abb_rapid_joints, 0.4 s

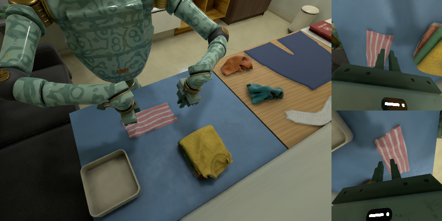R joints 84 19 -96 94 117 -92 18, 410 -22 147, -16 11 -98, -98 8 17, 20. L joints 54 45 -57 106 117 -118 7, 410 204 145, -16 -18 -97, 98 6 -17, 13. Torso joints 382. Base. Camera 795 -32 746, -52 22 -83, 36 93 2
T_ROB_R: MoveAbsJ [84.2,18.9,-96.4,94.4,116.7,-92.0,17.6], vmax, fine, tool0;
T_ROB_R: g_MoveTo 19.8;
T_ROB_L: MoveAbsJ [54.1,45.5,-57.3,106.3,117.1,-117.8,6.6], vmax, fine, tool0;
T_ROB_L: g_MoveTo 12.8;
Set_torso [381.8];
Set_base [0.0,0.0,0.0];

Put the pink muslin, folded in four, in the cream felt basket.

T_ROB_R: MoveAbsJ [85.3,19.3,-96.6,98.0,114.5,-90.9,21.6], vmax, fine, tool0;
T_ROB_L: MoveAbsJ [53.1,47.6,-55.9,109.8,116.3,-116.2,6.5], vmax, fine, tool0;
